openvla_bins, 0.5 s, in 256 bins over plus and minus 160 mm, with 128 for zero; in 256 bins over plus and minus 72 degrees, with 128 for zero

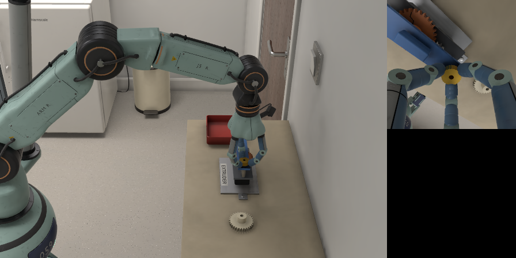R 134 81 1299, 1 83 55, 19 54 -82, 20, tips 0 -18 146, 15 9 146, -15 9 146. Base. Camera 890, 0 -83 -55

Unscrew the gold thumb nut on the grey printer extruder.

128 127 128 128 40 69 9 128 128 128 127 128 128 128 128 128 128 128 128
